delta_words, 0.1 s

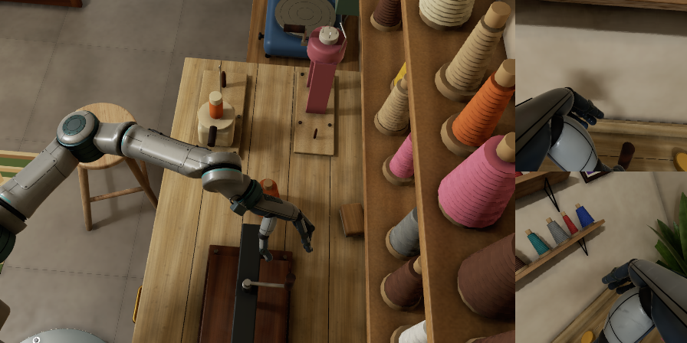R -220 938 23, 80 38 47, 51 0 -86, 93, tips 15 -10 122, 21 103 119, 4 105 123, -13 105 119, -28 101 98. L 104 1063 429, 18 75 -63, -96 1 -26, 70, tips 15 -5 122, 21 -90 123, 4 -90 123, -12 -91 120, -28 -91 104. Camera 1377, 3 86 50, 100 -4 0

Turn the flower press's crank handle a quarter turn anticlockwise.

R right 0 tipaway 0 L right 3 down 10 near 8 tipaway 1 cw 5 tipleft 1 open 1t500500500i500500500m500500500r500500500l501501500
